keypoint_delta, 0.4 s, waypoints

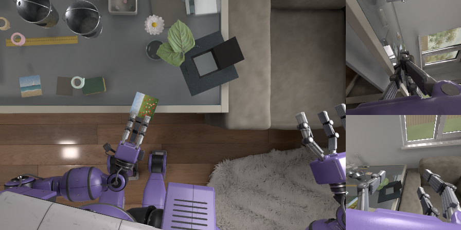R 387 627 -2, -21 27 94, 94 34 11, 97. L -98 954 -13, 32 7 94, 5 -100 5, 0. Camera 1004, 3 100 0, 100 -3 0

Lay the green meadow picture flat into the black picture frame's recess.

R491555538538512511470531478 L540439567543537478536544472
